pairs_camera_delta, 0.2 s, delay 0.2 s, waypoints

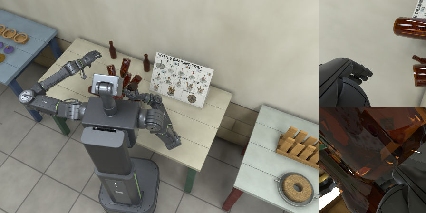R -195 -115 1774, -56 -79 -24, -64 60 -48, 48, tips 12 6 104, 17 66 105, 4 67 106, -11 69 102, -23 67 92. L -418 -295 1827, 12 -9 99, -71 69 15, 81, tips 13 11 103, 17 -89 104, 3 -90 105, -10 -90 102, -24 -88 86. Base. Camera 1727, -1 -54 -84

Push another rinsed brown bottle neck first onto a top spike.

R: position x=+30 y=+33 z=+14 rotation rx=+0.2 ry=+0.8 rz=+0.1 grip=+32 thumb thumb_x=+1 thumb_y=-15 thumb_z=+0 index index_x=+0 index_y=+21 index_z=+0 middle middle_x=+0 middle_y=+20 middle_z=+0 ring ring_x=+0 ring_y=+20 ring_z=+0 little little_x=+0 little_y=+18 little_z=-4 | L: position x=+1 y=+0 z=-1 thumb thumb_x=+0 thumb_y=+0 thumb_z=+0 index index_x=+0 index_y=+0 index_z=+0 middle middle_x=+0 middle_y=+0 middle_z=+0 little little_x=+0 little_y=+0 little_z=+0 | base forward=+0 left=+0 turn_left=+0.0
